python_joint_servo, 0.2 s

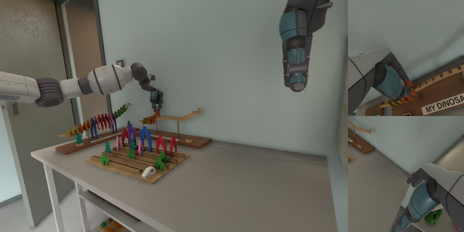R joints 44 139 -41 116 -32 21 155, 518 -620 326, 0 0 -100, 100 0 0, 119, tips 21 -14 152, 30 130 154, 6 130 155. L joints 106 21 -65 68 45 -74 41, 989 62 182, 0 2 -100, -100 2 1, 1, tips 21 -42 152, 24 -72 155, 9 -55 79. Torso joints 386. Base. Camera 91 -601 338, 84 51 -18, 51 -86 -6
right.servo_j([0.767, 2.422, -0.713, 2.025, -0.552, 0.373, 2.710])
right.gripper.move(0.119)
right.move_thumb(0.021, -0.014, 0.152)
right.move_index(0.030, 0.130, 0.154)
right.move_middle(0.006, 0.130, 0.155)
left.servo_j([1.853, 0.359, -1.141, 1.185, 0.787, -1.300, 0.719])
left.gripper.move(0.001)
left.move_thumb(0.021, -0.042, 0.152)
left.move_index(0.024, -0.072, 0.155)
left.move_middle(0.009, -0.055, 0.079)
torso.move(0.386)
base.move(0.000, 0.000, 0.000)

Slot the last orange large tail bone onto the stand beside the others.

left.servo_j([1.832, 0.361, -1.143, 1.186, 0.773, -1.284, 0.726])
left.gripper.move(0.000)
left.move_thumb(0.023, -0.057, 0.148)
left.move_index(0.027, -0.057, 0.150)
left.move_middle(0.009, -0.056, 0.079)
